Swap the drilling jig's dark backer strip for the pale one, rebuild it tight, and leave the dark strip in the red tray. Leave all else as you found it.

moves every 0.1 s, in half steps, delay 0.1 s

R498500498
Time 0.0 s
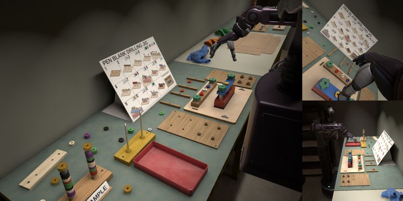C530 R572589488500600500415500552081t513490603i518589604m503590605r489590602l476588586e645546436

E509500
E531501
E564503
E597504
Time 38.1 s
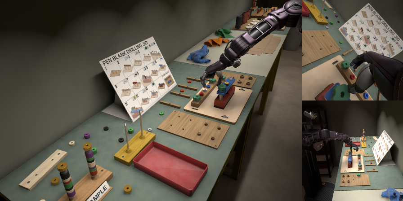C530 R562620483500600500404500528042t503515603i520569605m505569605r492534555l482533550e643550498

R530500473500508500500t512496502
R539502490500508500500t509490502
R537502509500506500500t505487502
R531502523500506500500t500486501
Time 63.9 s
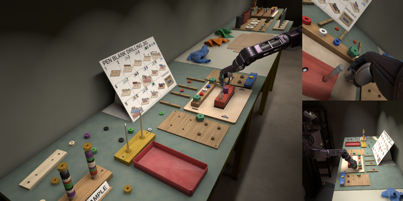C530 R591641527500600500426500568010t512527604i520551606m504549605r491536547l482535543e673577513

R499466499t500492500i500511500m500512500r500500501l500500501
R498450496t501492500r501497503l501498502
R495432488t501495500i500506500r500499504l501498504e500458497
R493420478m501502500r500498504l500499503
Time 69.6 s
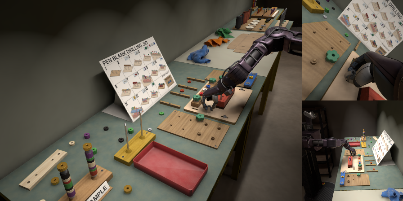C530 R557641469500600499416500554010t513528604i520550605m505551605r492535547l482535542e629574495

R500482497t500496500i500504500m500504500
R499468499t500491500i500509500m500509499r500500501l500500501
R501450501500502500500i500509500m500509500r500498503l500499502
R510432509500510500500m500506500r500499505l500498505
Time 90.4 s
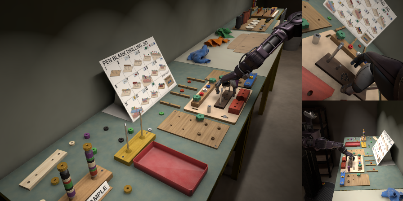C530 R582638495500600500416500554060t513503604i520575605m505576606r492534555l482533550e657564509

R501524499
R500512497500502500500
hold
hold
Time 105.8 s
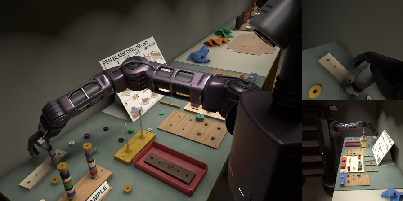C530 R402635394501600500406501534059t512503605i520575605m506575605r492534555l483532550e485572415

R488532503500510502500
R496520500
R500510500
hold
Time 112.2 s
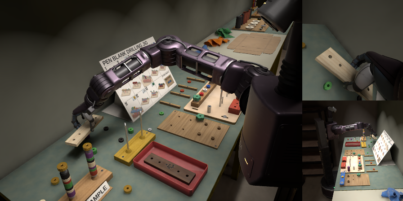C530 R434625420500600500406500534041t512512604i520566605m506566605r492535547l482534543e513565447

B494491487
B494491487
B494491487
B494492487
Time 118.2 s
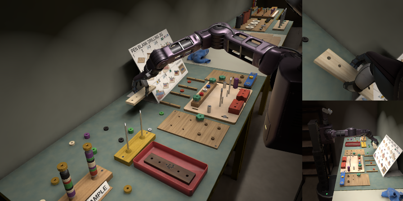C530 R482625481500600500419500559041t511512604i521565605m506566605r491536547l481535543e566565485

hold
B499499499
Rt504523495i499489498
B499499499
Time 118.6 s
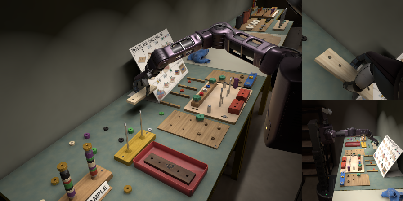C530 R483625482500600500419500559041t512512604i520565605m505566605r491536547l481535542e567565485

B497495492
B491486479
Rt501524495 B483475464
B476465450
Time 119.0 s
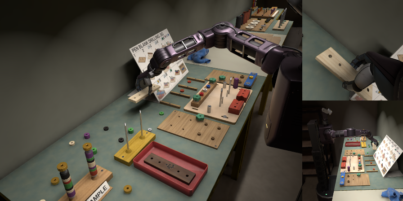C530 R486625485500600501420500561041t514512604i520565605m505565605r491536547l481535542e573565488

B471458439
B467455433
B465453429
R498498494500500500500 B465453430
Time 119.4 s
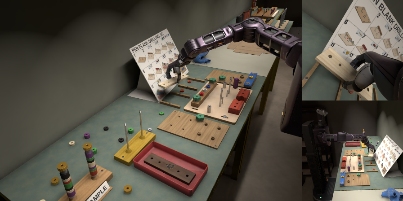C530 R528625517500600500433500574041t513512604i520566605m505565605r491536547l481535542e611565503

B469457436
B473463445
R496498496 B480471457
Rt500524495 B487481472
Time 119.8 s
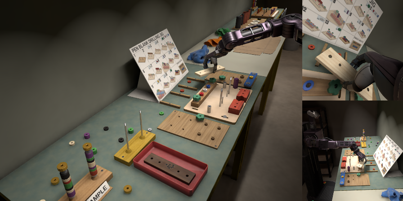C530 R578625540500600500449500586041t513512604i520565605m505565605r491536547l481535542e655565511

B494491487
hold
hold
hold
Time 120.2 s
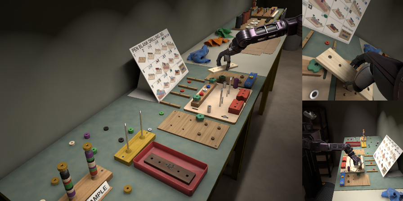C530 R591624545500600500453500588041t512512604i520565605m505565605r491536547l481535542e667565511

hold
hold
hold
hold
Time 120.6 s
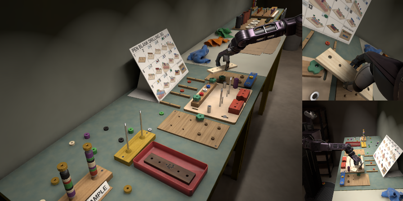C530 R591625545500600500453500588041t512512604i520565605m505565605r491536547l481535542e667565511

R498496490500498500500
R498494482500496500500
R496488469500492500500
R492484452501486499500
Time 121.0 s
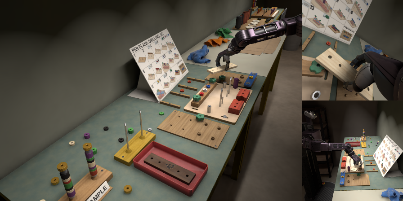C530 R591624543500600500452500588041t512512604i520565605m505565605r491536547l481535542e667565511

R489478435501482499500
R485474421500478500500
R485472410500474500500
R485474402501472499500e500474494
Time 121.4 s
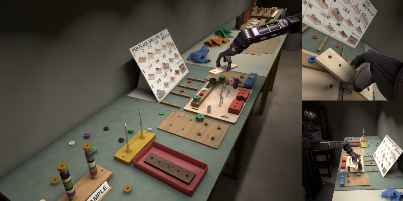C530 R588621532500600501442500582041t512512604i520565605m505565605r491536547l481535542e669562511

R482474396501470499500e488474492
R482478396500470500500e486478492
R483484400500470500500e484484494
R485490410500474500500e480486492
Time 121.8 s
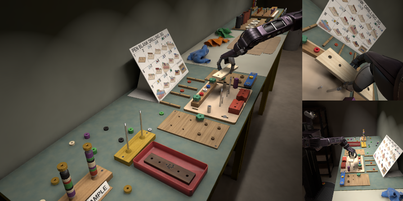C530 R585616512501600502427499568041t512512604i520565605m505565605r491536547l481535542e667557510

R487500426500478500500
R491510442499484499500
R494514465499490499500
R495514482t502523495i498489498
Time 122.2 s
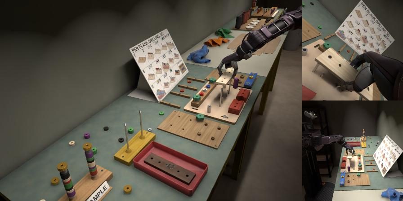C530 R583616497501600502417499556041t512512604i520565605m505565605r491536547l481535542e663556508

R498508493500498500500
hold
hold
hold
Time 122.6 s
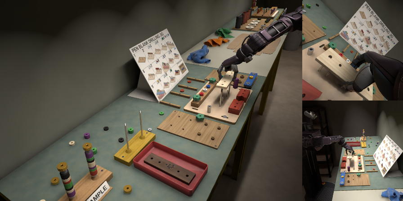C530 R582618495501600502416500554041t512512604i519565605m505565605r491536547l481535542e662557509

hold
R499500499
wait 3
R500502497
R500504497
R499506499
R499506499
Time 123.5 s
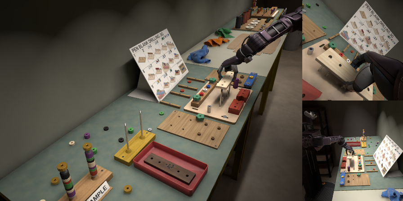C530 R582618495501600502416500554041t512512604i519565605m505565605r491536547l481535542e662557509

R500506497
R500506497
R500506497
R500506497
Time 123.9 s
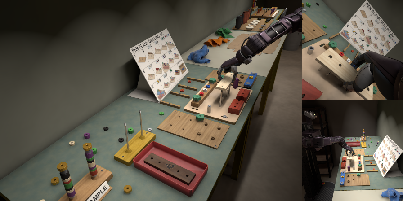C530 R582620495501600502416500554041t512512604i519565605m505565605r491536547l481535542e662558509

R500508497499498501500
R500506497
R500504497500500500500
hold
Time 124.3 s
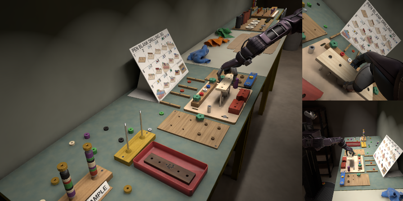C530 R582622495500600501415500553041t512512604i519565605m505565605r491536547l481535542e662560509

hold
hold
R500500497
R499502499
R500506497
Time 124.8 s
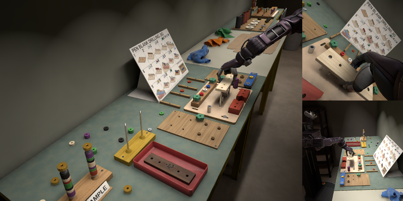C530 R582622495500600501416500554041t512512604i519565605m505565605r491536547l481535542e662560509

R500506497
R500508497
R500508497
R500510497
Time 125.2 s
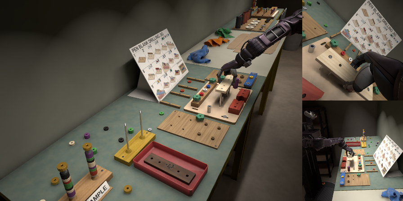C530 R582623495500600501416500554041t512512604i519565605m505565605r491536547l481535542e661561509

R500510497
hold
R500502497
hold
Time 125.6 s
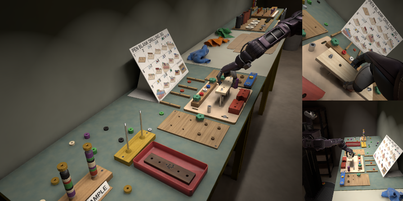C530 R582625495500600501416500554041t512512604i519565605m505565605r491536547l481535542e661562510

hold
R499506499
R499514499
R500526497t501524495i500489498m500488496
R500532497
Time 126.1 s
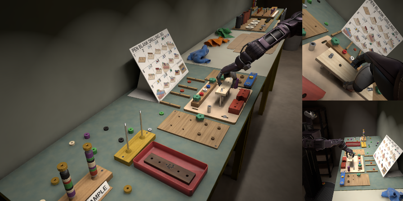C530 R582627495501600501416500554041t512512604i519565605m505565605r491536547l481535542e661563510

R500540497e494520503
R499540499e493516502
R500540497e493522502
R500538497
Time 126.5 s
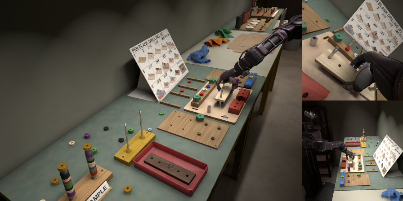C530 R582634495501600501416500554041t512512604i520565605m505565605r491536547l481535542e659567510

R500536497
R499534499
R499526499
R500518497
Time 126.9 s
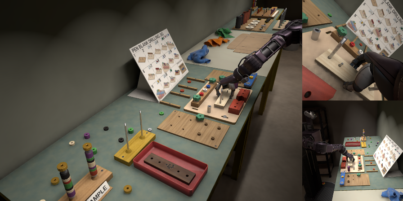C530 R582642495501600501416500554041t512512604i520565605m505565605r491536547l481535542e658572510

hold
hold
Rt501518497i499492499m500492498
R499498499t500506500i500497500m500497500
R499492499t500499500i500501500m500501500
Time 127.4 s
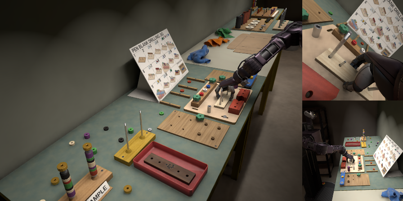C530 R582644495500600501416500554041t512511604i520565605m505565605r491536547l481535542e658574511

R500484497t500497500i500503500m500503500
R501466493t500496500i500505500m500505500
R502450486t500491500i500510500m500510500r500500503l500499503
R503432473t501494500i500507500m500507500r500499503l501497503e504450496
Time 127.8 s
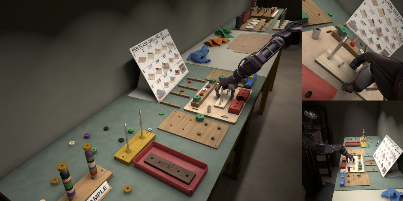C530 R582641495500600501416500554048t512508605i520568605m505568605r491536547l481535542e658572511

R504420460r500498506l500499503e500442492
R506412449r500499503l501498503e500436489
R510414439499498499500t500501500l501500504
R510426430r500500502
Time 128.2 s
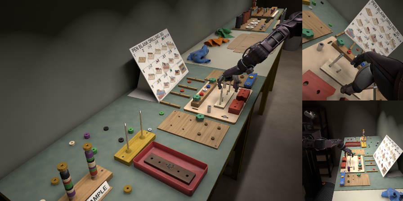C530 R583626488500600501416499554060t513502605i520575605m505575605r491534552l481533546e658561509

R510444427e479442475
R508482432l500500501e469454474
R507520442r500500502l500500501e462484482
R505556456499500501500e459516492
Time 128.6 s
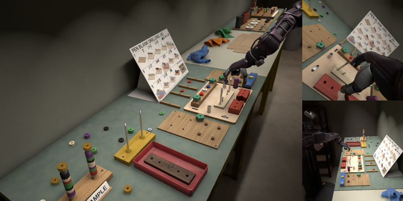C530 R585615475500600501415500553060t513503605i520575605m505575605r491534554l482533549e655551504

R502576474e459526495
R502578486e464532497
R501564493e475536501
R500544494
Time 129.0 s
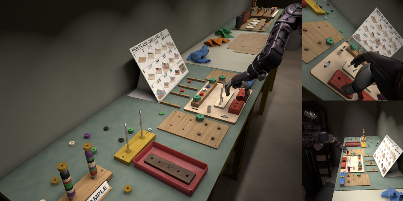C530 R586628469500600500415500553060t513503605i520575605m506575605r491534555l482533550e646555503

R500526497
R500512497
hold
hold
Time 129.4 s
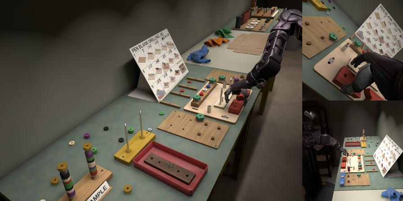C530 R586634469500600500415500553060t513503605i520575605m506575605r491534555l482533550e644560503

hold
R500504497
R501510499
R501520499
R500524497
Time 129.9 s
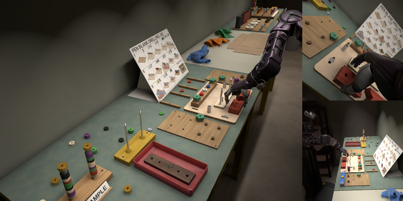C530 R586636468500600500415500553060t513503605i520575605m506575605r491534555l482533550e644561504

R500522497
R499514499
R499508499
hold
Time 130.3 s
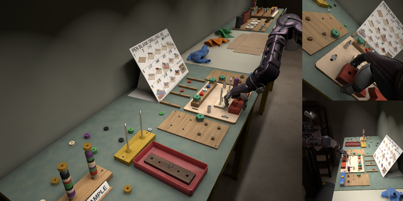C530 R586640469500600500415500553060t513503605i520575605m506575605r491534555l482533550e643564504

R500500497
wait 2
Rt500511500i500488500m500488500
hold
Rt500511500i500493500m500493500
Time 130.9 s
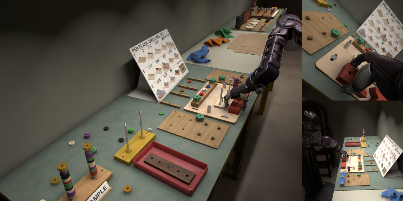C530 R586640469500600500415500553055t513505605i520573605m505573605r491534555l482533550e643565504

Rm500499499
Rt501516497i499494499m500494498r500500498l500500498
Rt502525494i498488498m499488497l501500498
R500494497r500500498
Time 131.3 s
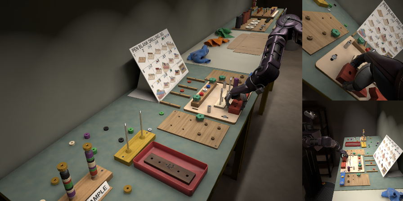C530 R586640469500600500415500553042t513512605i520567605m506567605r491534554l482533549e643565504

R500486497t502526493i499484497m499484496r500500498l501501498
R500470497r500500498l501500498
R499450499r500500498l500500498e510454493
R497428500t502527493m500486496r500500498l500500498
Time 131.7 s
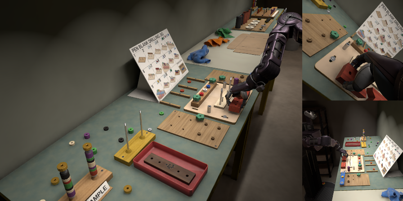C530 R586636469500600500415500553041t513512604i520566605m505565605r491534552l483533547e644563504

R496408502
R493394502t501525494i499487498m500488497r500500498l500500498
R488386508t501524495r500501498e537424480
R481394515t501523495i499488498m500489497l500501498e535434480
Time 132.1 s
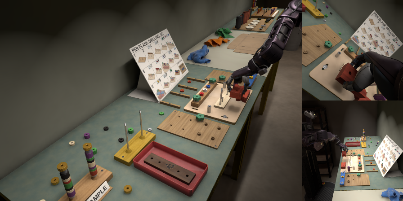C530 R585621469499600500415499553041t513512604i520565605m505565605r492534550l482534545e649550502

R470412524t501522495r500501498
R462450533t501521496i499489498
R455500540r500501499l500501499
R458538540m499490497
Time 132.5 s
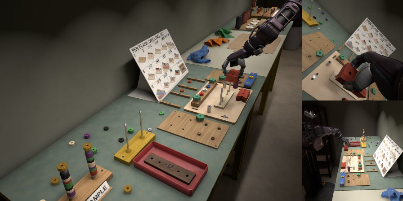C530 R579603475500600500415500553041t512512604i520565605m506566605r492535547l482535543e654540499

R467554530
R481550518500502500500
R490538507t502524495i499488498m500488497e485518502
R496522502t502526494e492508500
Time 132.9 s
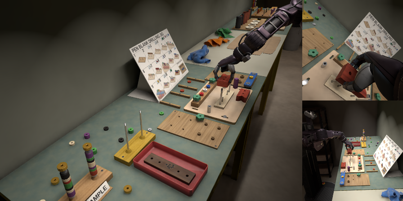C530 R573613481500600500416500554041t512512604i520565605m505565605r492536547l481535542e650547501

hold
hold
Ri498488498
hold
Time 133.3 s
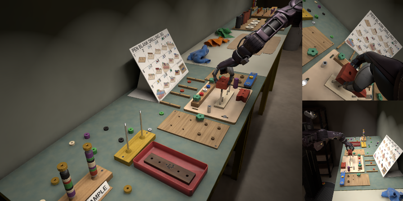C530 R573615481500600500416500554041t512512604i521565605m506566605r492536547l481535542e649549502

R501500496503500500500t503524495
R500500494506502497500
R498500496508504494500
R497504497507504495500
